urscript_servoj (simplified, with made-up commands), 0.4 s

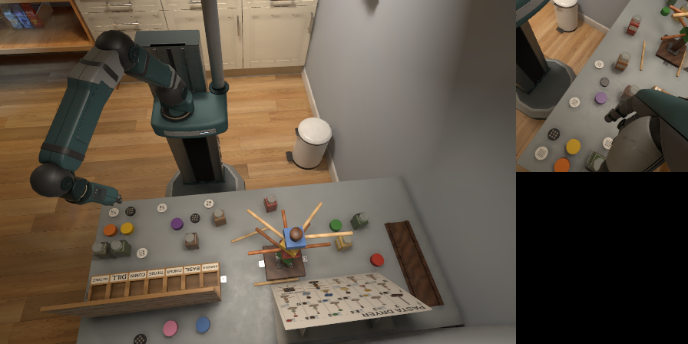R joints 19 25 83 83 -100, 490 -189 344, -25 -54 -80, 1 83 -56, 72, tips 15 -12 123, 16 106 124, 6 43 74. Torso joints 696. Base. Camera 888 230 1115, -51 7 -86, 9 100 3
servoj([0.3358, 0.4425, 1.4541, 1.4536, -1.7503])
rq_move(64)
set_thumb([0.015, -0.012, 0.123])
set_index([0.016, 0.106, 0.124])
set_middle([0.006, 0.043, 0.074])
set_torso([0.696])
set_base([0.000, 0.000, 0.0000])

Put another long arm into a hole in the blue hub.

servoj([0.3386, 0.4273, 1.4708, 1.4484, -1.7535])
rq_move(63)
set_thumb([0.015, -0.013, 0.123])
set_index([0.015, 0.105, 0.124])
set_base([0.047, 0.000, -0.0002])
